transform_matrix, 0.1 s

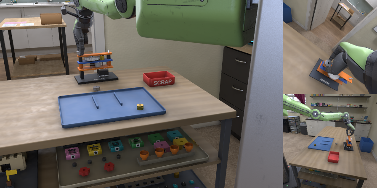R 712 -405 987, -9 7 -99, 82 -56 -12, 11, tips 15 28 123, 15 64 125, 7 44 68, -10 40 60. Base. Camera -135 445 1245, 51 -78 -36, -84 -54 -1
matrix: 0.569 0.817 -0.090 0.712 0.822 -0.565 0.073 -0.405 0.009 -0.115 -0.993 0.987; gripper: 0.011; thumb: 0.015 0.028 0.123; index: 0.015 0.064 0.125; middle: 0.007 0.044 0.068; ring: -0.010 0.040 0.060
base: 0.000 0.000 0.000

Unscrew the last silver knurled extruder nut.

matrix: 0.206 0.966 -0.154 0.713 0.958 -0.231 -0.170 -0.402 -0.200 -0.113 -0.973 0.987; gripper: 0.000; thumb: 0.016 0.040 0.120; index: 0.017 0.050 0.121; middle: 0.007 0.044 0.066; ring: -0.010 0.041 0.058
